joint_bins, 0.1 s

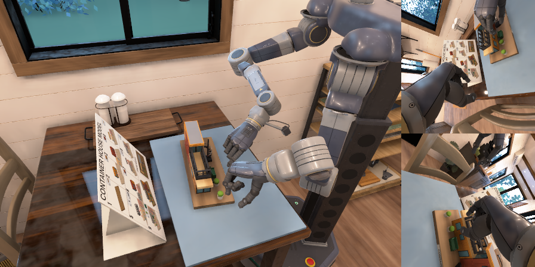R joints -6 62 -101 94 8 -59 53, 367 208 157, 39 8 -92, 38 89 25, 19, tips 15 23 124, 16 71 125, 7 43 74, -10 40 66, -21 39 60. L joints 70 24 -11 111 53 -110 -82, 364 439 245, 32 25 -91, -70 71 -5, 19, tips 15 -23 124, 16 -71 125, 7 -43 74, -10 -40 66, -22 -39 60. Torso joints 637. Base. Camera 413 890 787, 8 -79 -61, -99 -10 1

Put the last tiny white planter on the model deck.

149 127 124 143 127 138 129 50 128 128 128 128 128 128 128 128 128 128 128 128 128 128 128 128 128 128 128 128 128 127 50 128 128 128 128 128 128 128 128 128 128 128 128 128 128 128 129 128 128 128
